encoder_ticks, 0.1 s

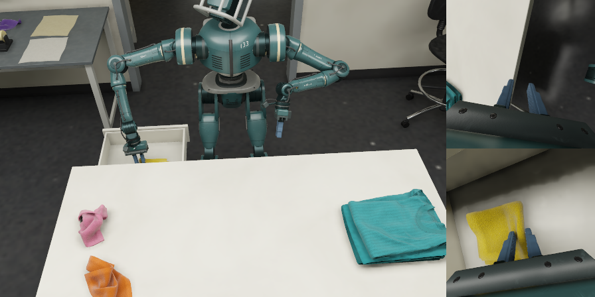R joints 31 82 -82 93 84 -20 -170, 342 -468 682, 32 14 -94, 1 -99 -15, 21. L joints 24 66 -51 143 29 -74 -21, 362 205 872, 54 -14 -83, -84 -1 -55, 29. Torso joints 385. Base. Camera 1829 -28 2281, -70 -1 -71, 2 100 -4
2402,2980,1118,3101,3006,1818,117,21,2320,2795,1468,3680,2384,1206,1806,29,385,0,0,2048

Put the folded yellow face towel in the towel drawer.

2401,2980,1119,3094,3022,1819,100,27,2320,2795,1468,3680,2383,1206,1806,29,385,0,0,2048
